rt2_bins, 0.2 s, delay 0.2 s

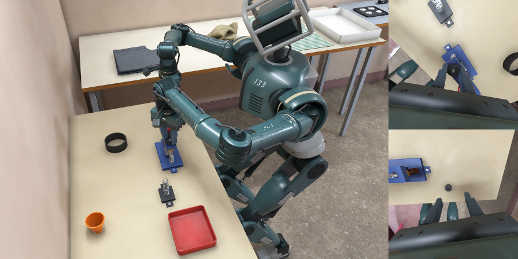R 395 -161 941, -1 -1 -100, 17 -99 0, 52. L 454 70 928, -1 0 -100, 67 -74 -1, 28. Base. Camera 613 945 1691, -21 -74 -63, -96 28 -1

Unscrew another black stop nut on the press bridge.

0 130 125 138 129 128 118 127 128 128 129 128 129 213 223 128 128 128
